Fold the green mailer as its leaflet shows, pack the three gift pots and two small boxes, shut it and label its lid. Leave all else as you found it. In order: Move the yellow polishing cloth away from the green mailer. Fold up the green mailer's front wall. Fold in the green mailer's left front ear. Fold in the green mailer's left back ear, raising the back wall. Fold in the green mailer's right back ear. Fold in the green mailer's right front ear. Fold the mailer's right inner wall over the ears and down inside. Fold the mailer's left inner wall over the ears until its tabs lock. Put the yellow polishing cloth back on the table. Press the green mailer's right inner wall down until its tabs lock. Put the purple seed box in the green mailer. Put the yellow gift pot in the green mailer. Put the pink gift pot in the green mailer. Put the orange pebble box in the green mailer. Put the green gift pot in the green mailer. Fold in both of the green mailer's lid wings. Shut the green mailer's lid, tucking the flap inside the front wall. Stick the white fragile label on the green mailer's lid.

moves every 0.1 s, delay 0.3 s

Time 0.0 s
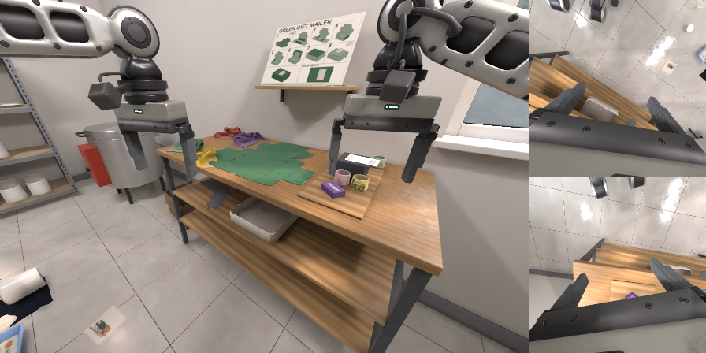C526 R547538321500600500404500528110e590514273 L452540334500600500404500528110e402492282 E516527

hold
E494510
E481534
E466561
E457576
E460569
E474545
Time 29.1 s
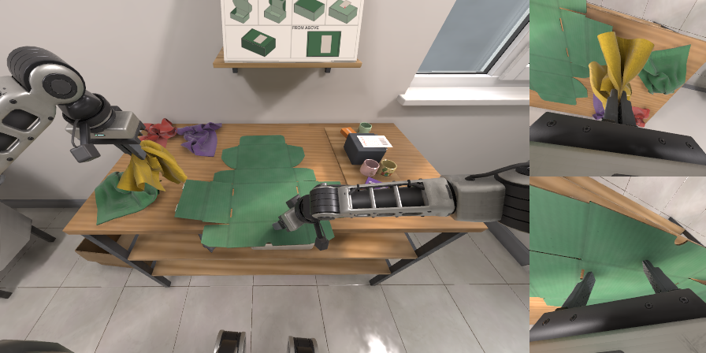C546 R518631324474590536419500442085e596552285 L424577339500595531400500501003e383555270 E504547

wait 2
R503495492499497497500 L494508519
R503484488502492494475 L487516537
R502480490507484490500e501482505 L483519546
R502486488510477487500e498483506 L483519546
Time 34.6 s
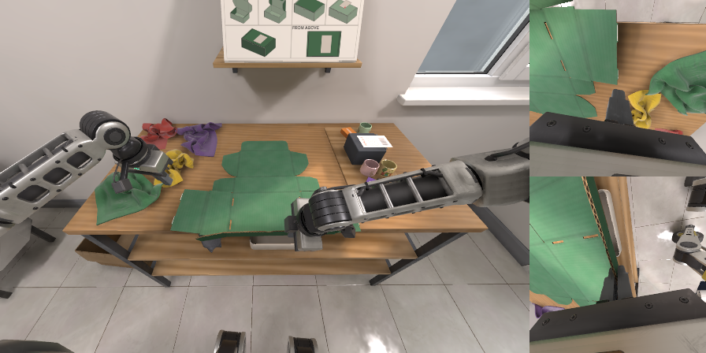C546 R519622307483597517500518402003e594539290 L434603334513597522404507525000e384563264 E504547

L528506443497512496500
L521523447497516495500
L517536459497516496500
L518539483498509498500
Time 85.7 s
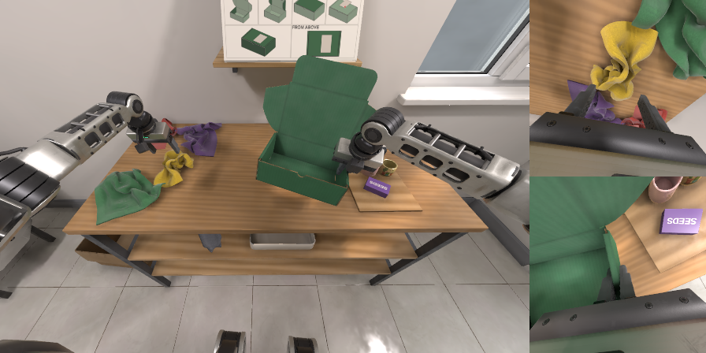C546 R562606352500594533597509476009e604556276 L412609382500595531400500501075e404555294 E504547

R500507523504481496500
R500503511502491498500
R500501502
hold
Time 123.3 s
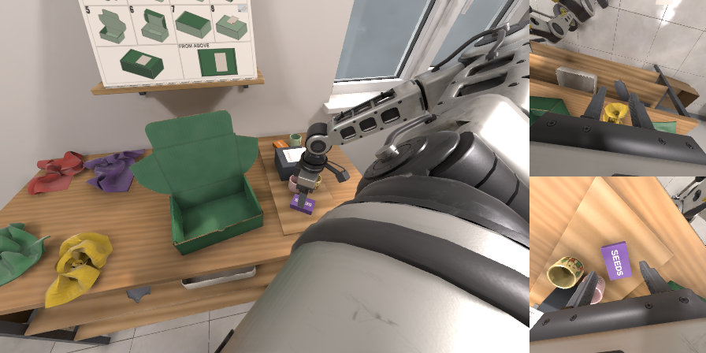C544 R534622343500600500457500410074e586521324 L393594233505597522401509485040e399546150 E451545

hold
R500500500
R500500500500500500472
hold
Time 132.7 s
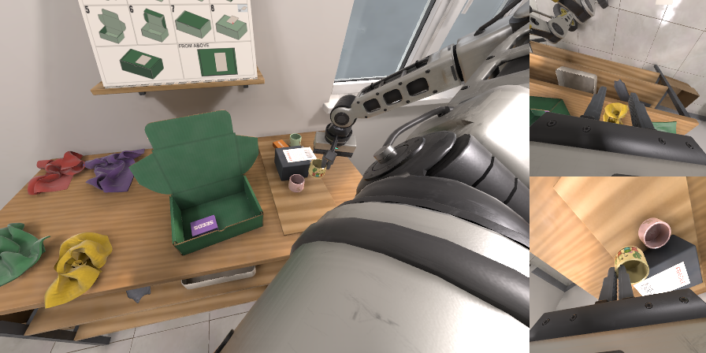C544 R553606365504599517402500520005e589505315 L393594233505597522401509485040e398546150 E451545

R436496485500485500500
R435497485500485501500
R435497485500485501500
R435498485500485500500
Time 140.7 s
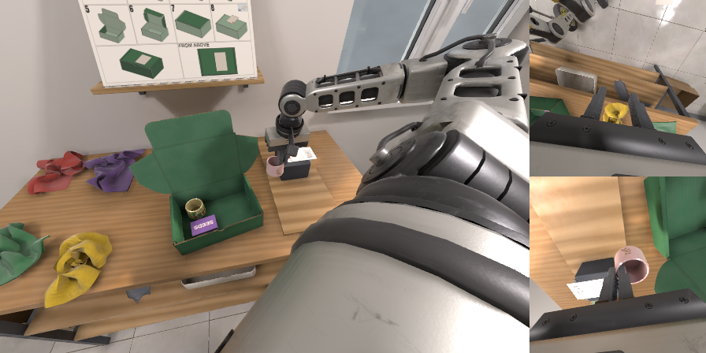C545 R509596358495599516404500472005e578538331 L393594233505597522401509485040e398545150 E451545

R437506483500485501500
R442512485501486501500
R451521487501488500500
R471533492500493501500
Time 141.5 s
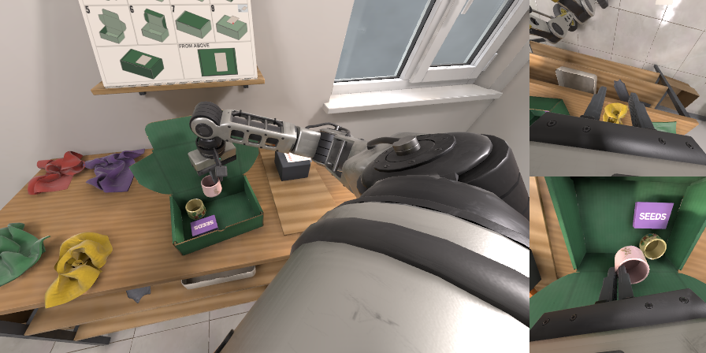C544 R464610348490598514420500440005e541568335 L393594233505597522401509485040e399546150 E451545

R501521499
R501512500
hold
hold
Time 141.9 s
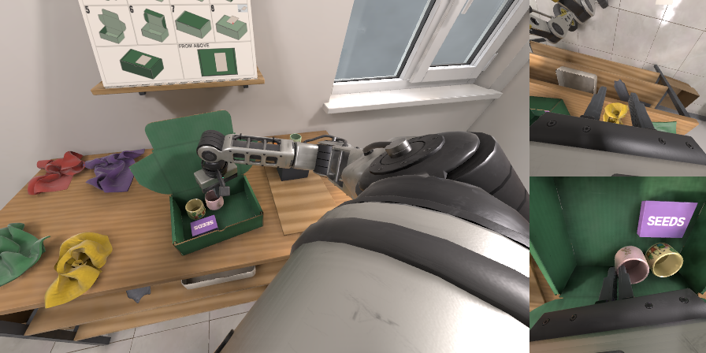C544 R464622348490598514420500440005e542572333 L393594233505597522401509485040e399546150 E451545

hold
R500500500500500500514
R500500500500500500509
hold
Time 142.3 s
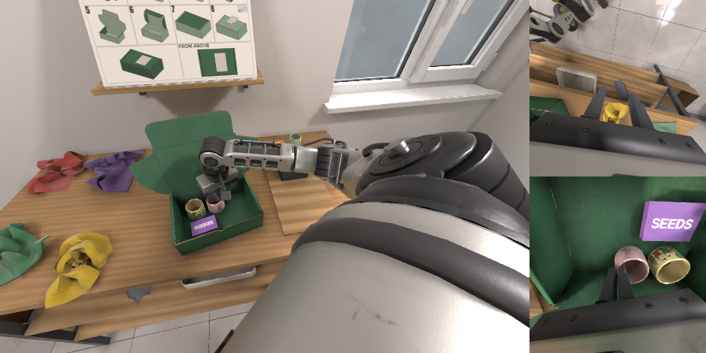C544 R464624348490598514420500440005e542573333 L393594233505597522401509485040e398546150 E451545

R500500500
R500492500
R500476500
R505461502
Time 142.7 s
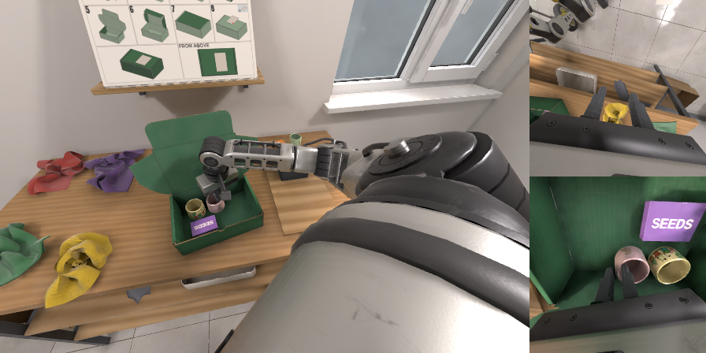C544 R464624348490598514420500440014e542573333 L393594233505597522401509485040e399546150 E451545

R516454504501501501500
R533461508501502501540e533475509
R550478513502502501540
R560492519502503502540
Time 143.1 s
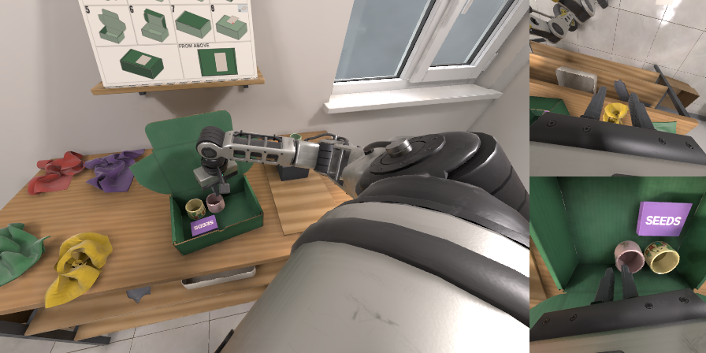C544 R466613348489598514420500440014e544568335 L393594233506597522401509485040e399546150 E451545

R562497524503503502522
R559497530503503502500
R554497536503503503500
R549498544504504503500
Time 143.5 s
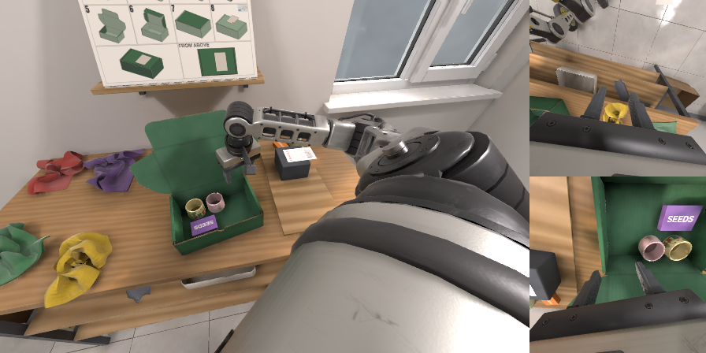C544 R491604356487597519417500444074e569552334 L393594233506597522401509485040e398545150 E451545

R543499551504504502500
R536501556504504502500
R528502561505504502500
R520502564505504502500
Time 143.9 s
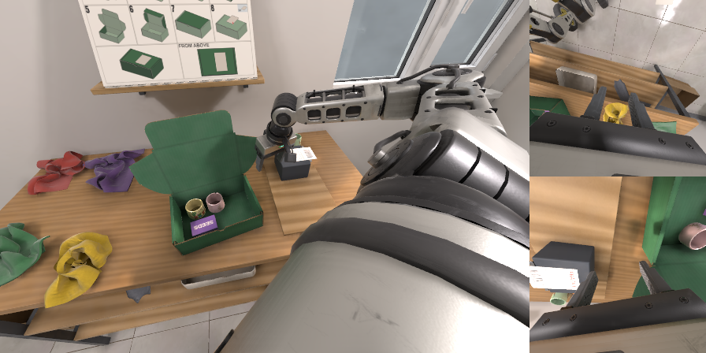C544 R510603370485596524415500447074e582528329 L393594233505597522401509485040e398546150 E451545

R512503566504504502500
R506505566504503502500
R500506563504503502500e459549516
R495512555503503501500e449536518
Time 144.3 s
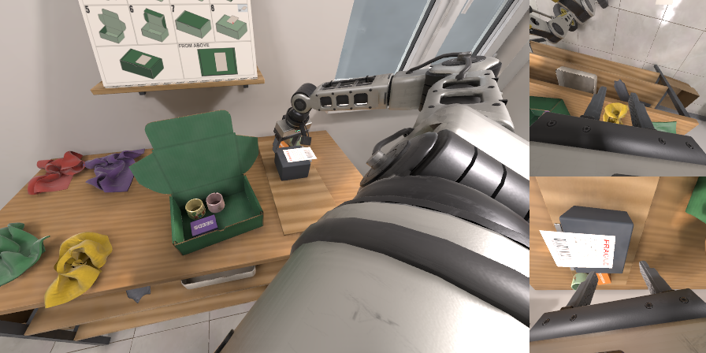C544 R522603397483594531412500452074e579537331 L393594233505597522401509485040e398545150 E451545

R493524542502502500500
R494529527502501500500
R496519512
hold
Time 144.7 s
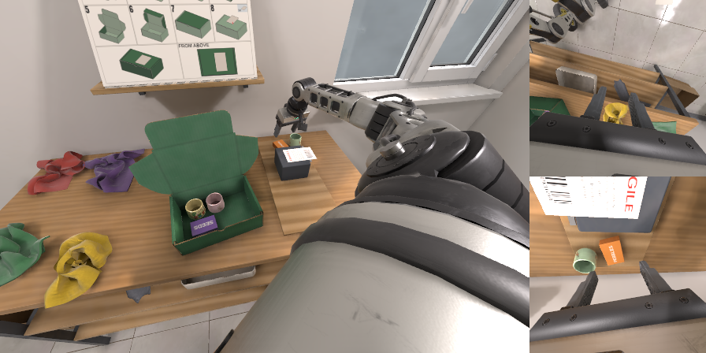C544 R522608422482592535410499456074e560554338 L393594233505597522401509485040e399545150 E451545

hold
hold
hold
R499518499
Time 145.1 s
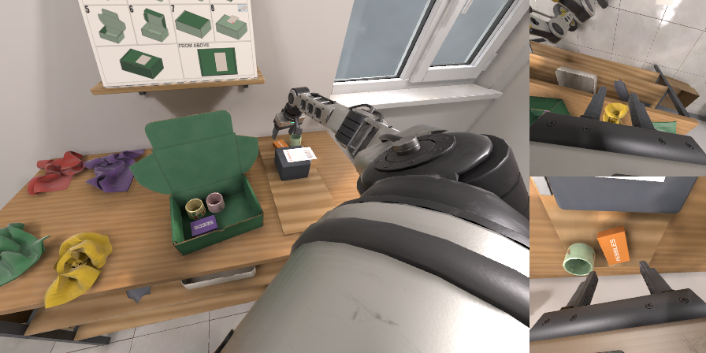C544 R521614427482591537410500456074e555556339 L393594233505597522401509485040e398546150 E451545

R499534499500499500500
R499538499
R500529500500499500500
R500516499
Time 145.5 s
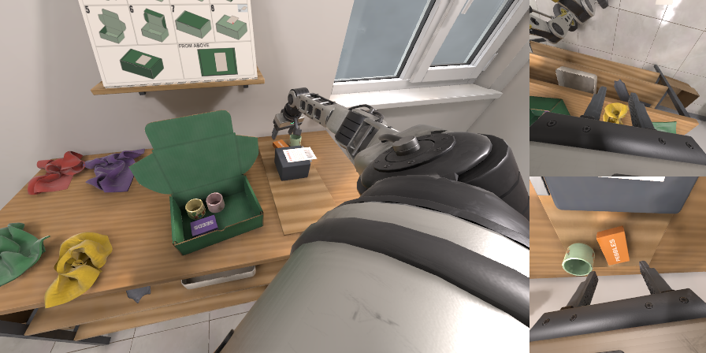C544 R521621427482591537410500456074e552559338 L393594233505597522401509485040e398546150 E451545

R499512498499500500473
R500511499
hold
hold
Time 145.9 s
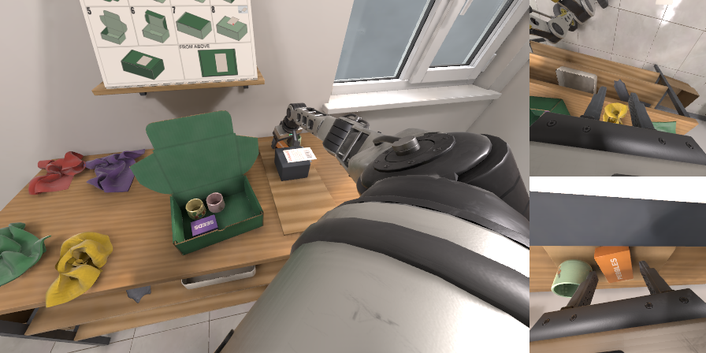C544 R521627428483591538411502455069e549561339 L393594234506597522401509485040e399546151 E451545

hold
R501509498498500501495
R501507498
R501497499
R501484499
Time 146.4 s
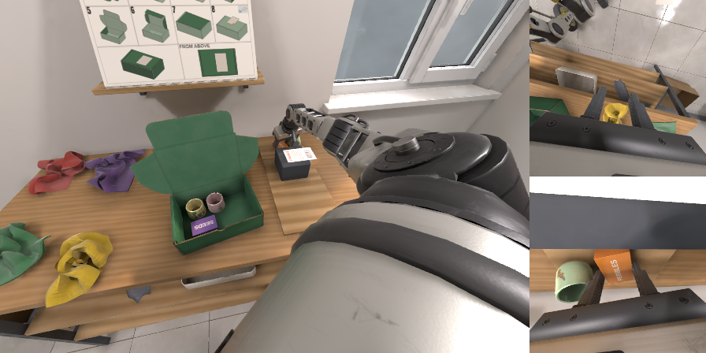C544 R521627427483591538410502456050e548561339 L393594233506597522401509485040e399546150 E451545

R500466500
R499457499
R500471499
R500490500
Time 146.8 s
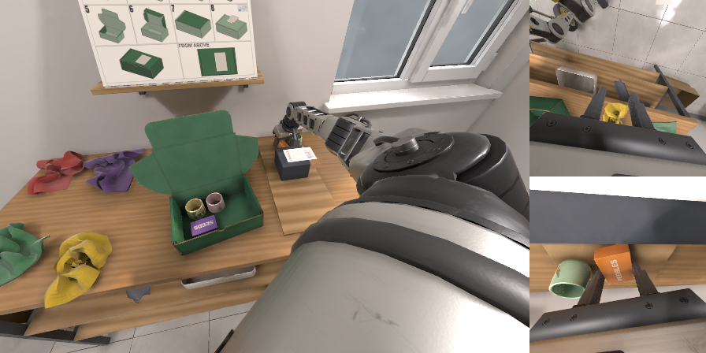C545 R521623426482591537410500456050e552558338 L393594233505598521401509485040e398545150 E451545

hold
hold
R505484485500494500500
R510470468500489500500e553476487
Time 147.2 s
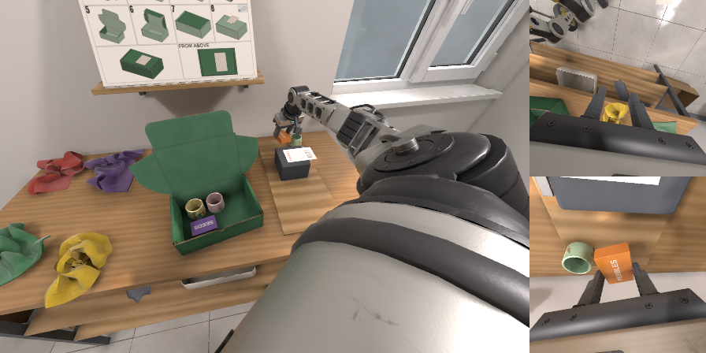C545 R521613426482591537410500456050e555556338 L393594233505597522401509485040e398545150 E451545

R513473451501483500500e564452483
R510487439500478500500
R506495430498475500500
R501497427498474500500
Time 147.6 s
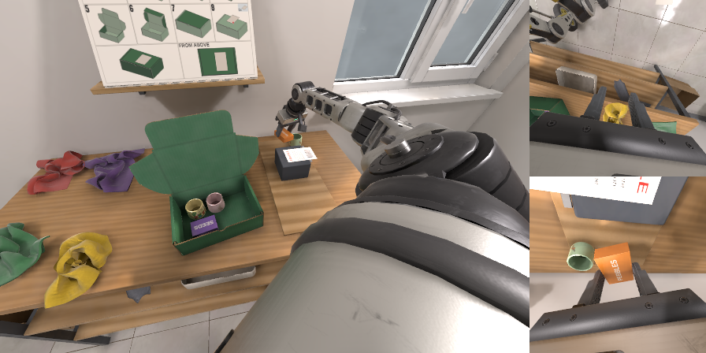C544 R524605418478591536416501446050e573545334 L393594233506597522401509485040e398546150 E451545

R495498427499473500500
R489498428499471500500
R479499430499470500500
R470500433499470500500
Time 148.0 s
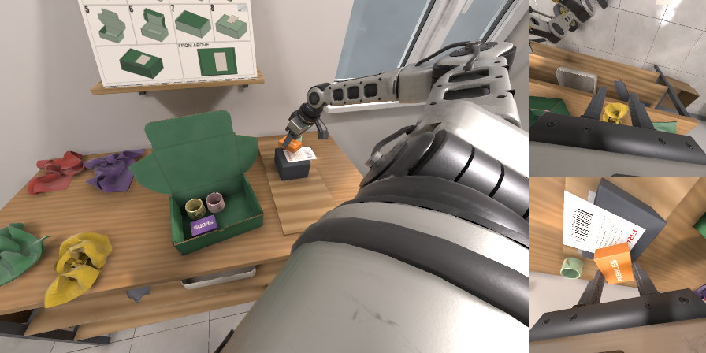C544 R525603389468591525440501420050e584516325 L393594233506597522401509485040e398546150 E451545

R461502439499471500500
R454502444499471500500
R448504450499472500500
R444504456500474501500
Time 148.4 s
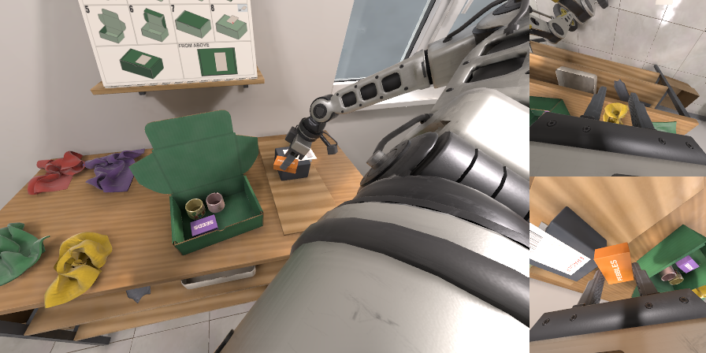C544 R512603357460591507484500401050e585511323 L393594233505597522401509485040e398546150 E451545

R443507463500477501500e478583518
R443510470500479501500e462585515
R457522479500485500500
R477537488500492500500
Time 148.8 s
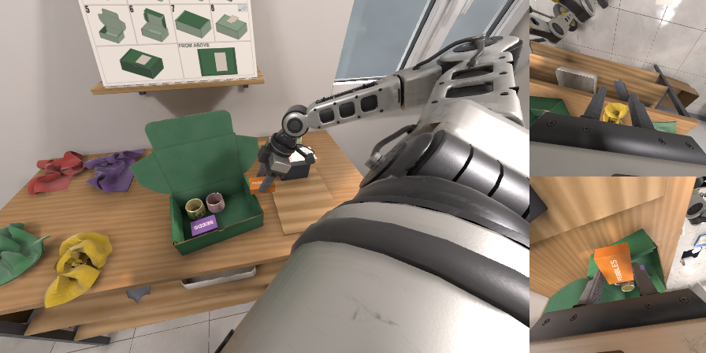C544 R492604340460591492519500402050e579537331 L393594233505597522401509485040e398545150 E451545

R493545495
R499543499
R501535500
R501526500
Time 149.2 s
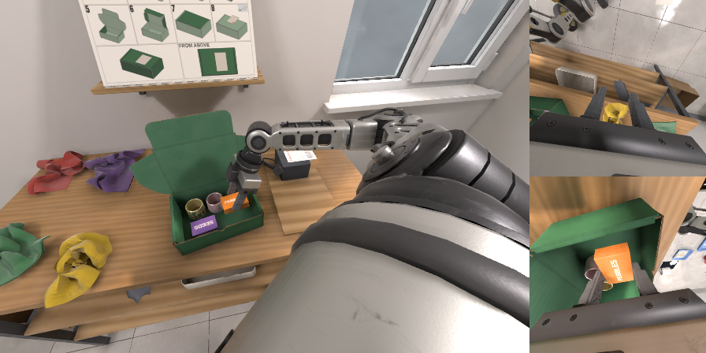C544 R476618333462591485537500407050e568558332 L393594233505597522401509485040e398546150 E451545

R501516500
hold
hold
hold
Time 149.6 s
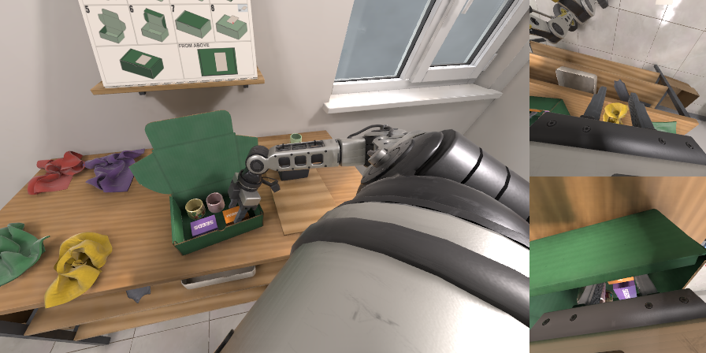C544 R476629333461591485537500407050e567563331 L393594233505597522401509485040e398546150 E451545

R501507500500500499514
R501507500500500499510
hold
hold
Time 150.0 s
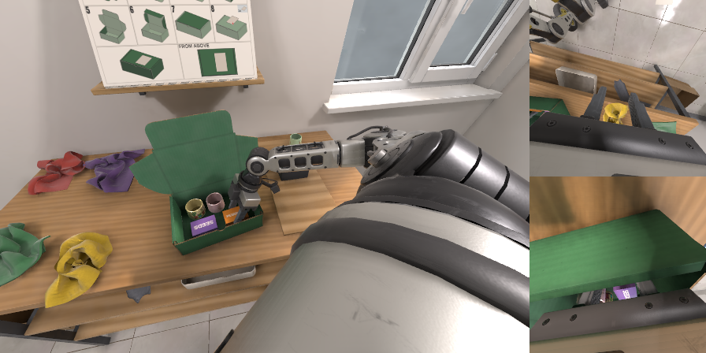C544 R476629333461591485537500407054e567563331 L393594233505597522401509485040e398546150 E451545

R501498499
R501488500
R500474501
R500457501
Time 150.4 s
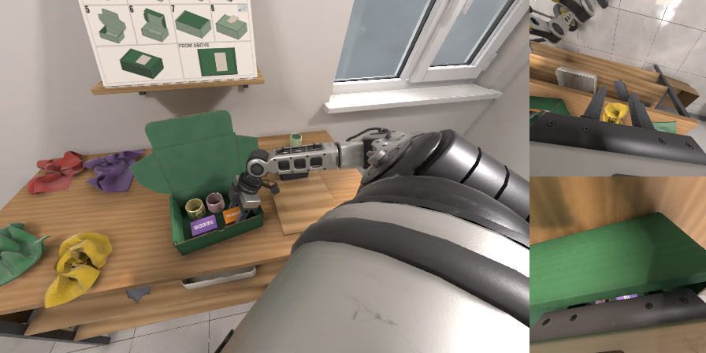C544 R476630332462591485537500407060e567563330 L393594233505597522401509485040e398546150 E451545

R501445501
R512450513500509500500
R527465529500520501464
R538480541499529502500
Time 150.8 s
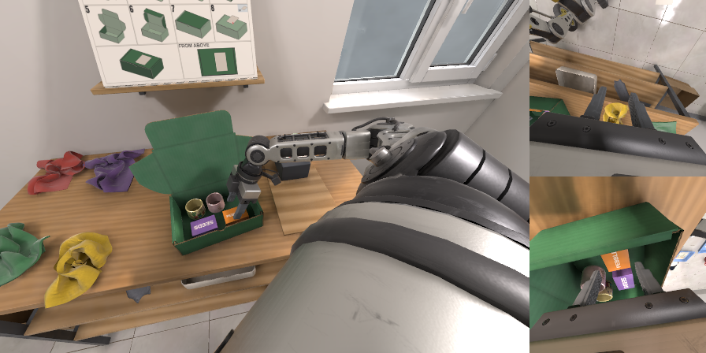C544 R477614333462591485537500407060e569556333 L393594233505597522401509485040e398546150 E451545

R541489547499532502500
R541494551500533502500
R541496553500534502500
R541496554501535502500
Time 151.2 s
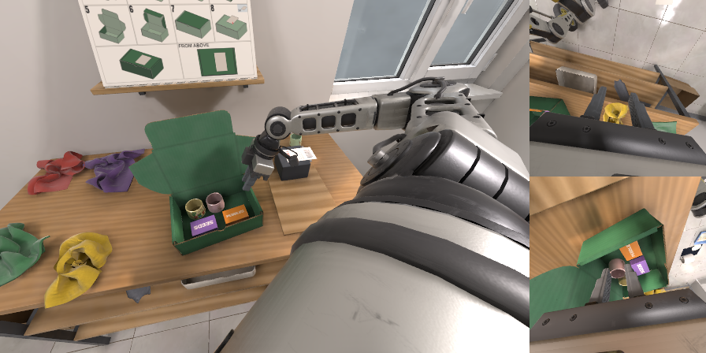C544 R491603348457590500500500400024e581532330 L393594233505597522401509485040e398546150 E451545

R540497555501534502500
R539498556501534502500
R538499557502534502500
R537500558502534501500
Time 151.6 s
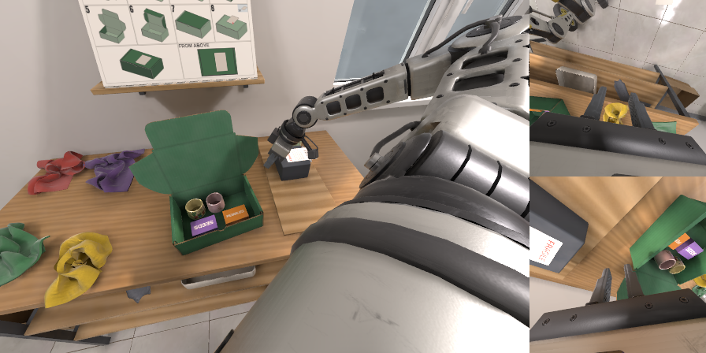C544 R511601374461589525446500416024e584516326 L393594233506597522401509485040e398546150 E451545

R535500558502534501500
R533501559502535501500
R532502560502535500500
R531502561503534500500
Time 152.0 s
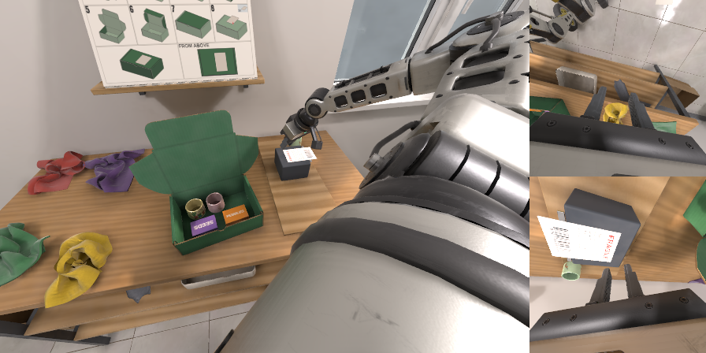C544 R527601399477587543412500453024e583519327 L393594233505597522401509485040e399545150 E451545

R531503561503534500500e472564514
R526511553502531500500e458557517
R518521543502525499500
R510519526501516499500
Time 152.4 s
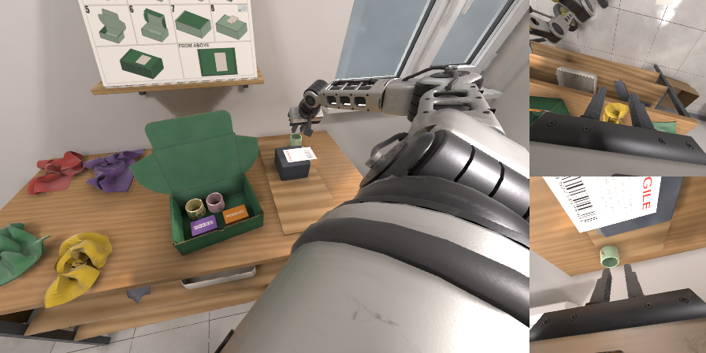C544 R540602422497586552400499496024e577542332 L393594233505597522401509485040e398546150 E451545

hold
R500501501501501499500
hold
hold
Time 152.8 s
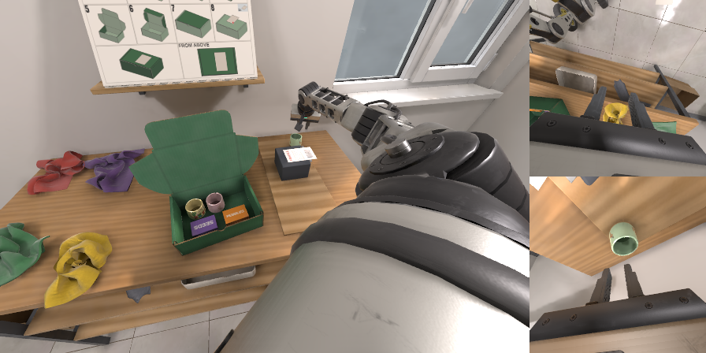C544 R545608433511585551402499521024e562553337 L393594233505597522401509485040e398546150 E451545

R500512500
R502529500
R502537499
R501533499
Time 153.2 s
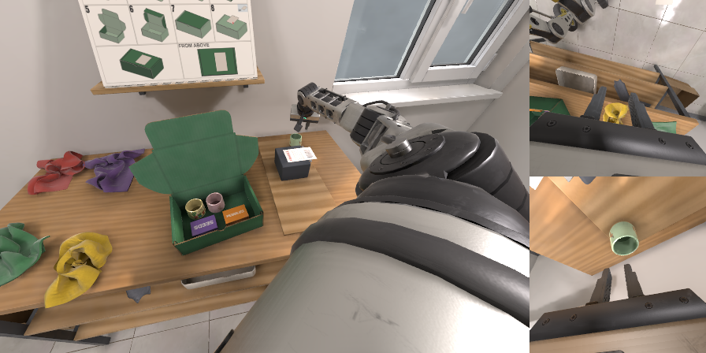C544 R545610433511585552402500521024e562554337 L393594233505597522401509485040e398546150 E451545

R500520499
R500507500
hold
R500500500500500500476
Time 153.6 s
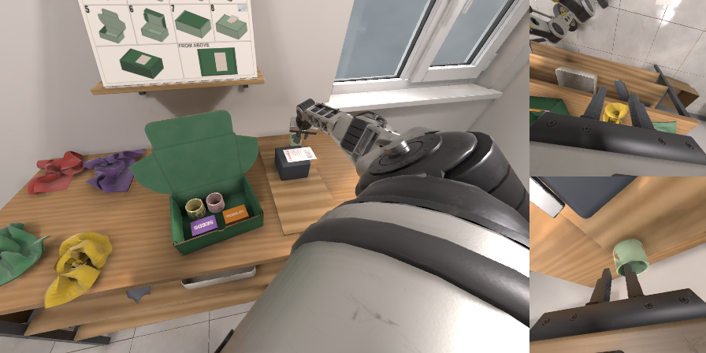C544 R546623433511585552402500521024e557559336 L393594233505597522401509485040e398546150 E451545

R500500500
hold
hold
hold
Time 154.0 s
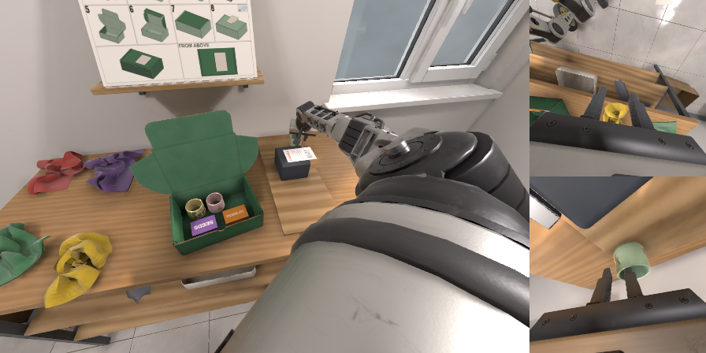C544 R546623433511585552402500521007e557560337 L393594233505597522401509485040e398546150 E451545

hold
R500499500
R500491500
R500480500
R500467500
R500459500
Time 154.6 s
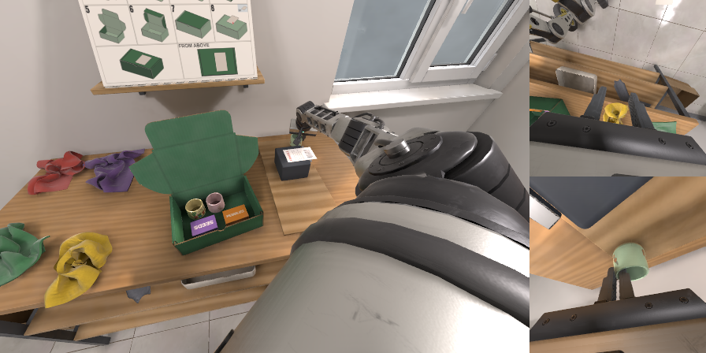C544 R546623433511585552402500521007e558559336 L393594233505597522401509485040e398546150 E451545

R500467500
R500485500
hold
hold
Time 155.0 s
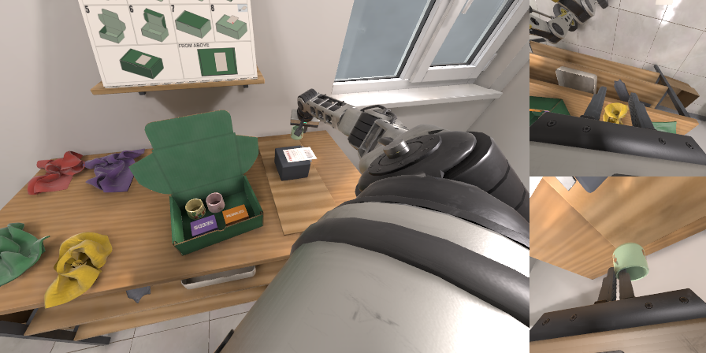C544 R546608433511585552402500521007e563553337 L393594233505597522401509485040e398546150 E451545

R501484486500498500500
R502470469500496500500
R502473454501494500500
R497488446500492500500
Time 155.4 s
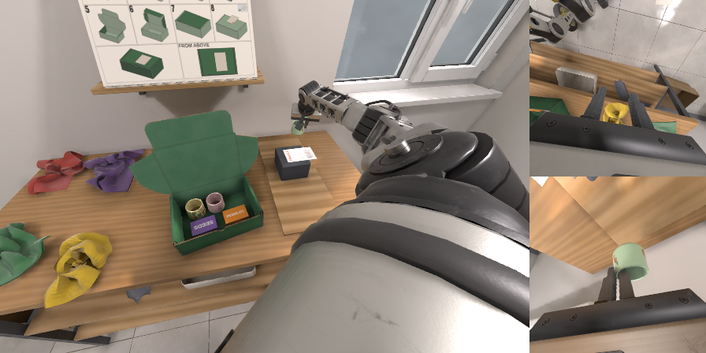C545 R546606433511585552402500521007e567552335 L393594233505597522401509485040e399546150 E451545

R492497439498491500500e521420483
R489498435498491501500e509431482
R486498435499491501500
R480499436498490500500
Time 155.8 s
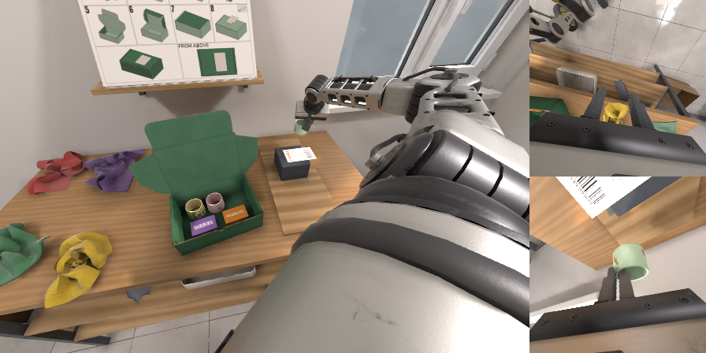C544 R545597413507584554401501511007e582523328 L393594233505597522401509485040e398546150 E451545

R471500441499490500500
R464500445499489500500
R457501450499489500500
R452501455499489500500
